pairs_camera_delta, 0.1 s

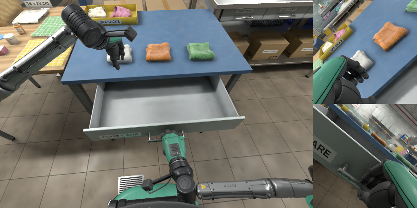R 36 149 577, -7 11 99, -14 -99 10, 2, tips 17 41 123, 24 59 126, 4 56 126, -13 58 123, -27 57 110. L -139 -159 531, 0 52 85, -9 85 -52, 37, tips 15 -21 124, 21 -73 125, 4 -73 125, -13 -73 122, -28 -75 109. Base. Head -5 47. Camera 1266, 1 -57 -82

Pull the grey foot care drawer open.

R: position x=-2 y=+3 z=-5 rotation rx=-0.2 ry=-0.7 rz=+0.2 grip=+1 thumb thumb_x=+0 thumb_y=-1 thumb_z=-1 index index_x=+1 index_y=-1 index_z=-1 middle middle_x=+0 middle_y=+1 middle_z=-1 ring ring_x=+0 ring_y=+1 ring_z=-1 little little_x=+0 little_y=+2 little_z=+0 | L: position x=+0 y=+1 z=-1 rotation rx=+0.1 ry=+0.0 rz=+0.0 thumb thumb_x=+0 thumb_y=+0 thumb_z=+0 index index_x=+0 index_y=+0 index_z=+0 middle middle_x=+0 middle_y=+0 middle_z=+0 ring ring_x=+0 ring_y=-1 ring_z=+0 little little_x=+0 little_y=+0 little_z=+0 | base forward=+0 left=+0 turn_left=+0.0
